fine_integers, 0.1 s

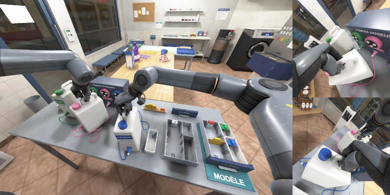R 460 125 1109, -1 -2 -100, 9 100 -2, 0, tips 16 43 121, 24 52 123, 6 46 121, -14 43 57. L 557 367 1113, -1 -1 -100, -45 -89 2, 0, tips 15 -41 121, 24 -52 123, 6 -48 123, -14 -43 56. Base. Camera 143 8 1480, 77 3 -64, 4 -100 0
46019,12500,110933,-1382,-31324,313,0,1650,4269,12117,2394,5188,12330,560,4631,12117,-1356,4290,5679,55712,36721,111283,30449,-7171,-157,0,1478,-4069,12055,2393,-5170,12332,560,-4812,12335,-1359,-4308,5609,0,0,0

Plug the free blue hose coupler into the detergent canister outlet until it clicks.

45633,12461,112446,-1434,-31401,106,0,2450,8171,9516,2194,2882,11127,560,3130,11015,-1342,4251,5677,55433,36371,113025,30573,-7178,12,0,2336,-7914,9661,2183,-2950,11166,560,-2745,10879,-1348,-4312,5601,13,0,-4
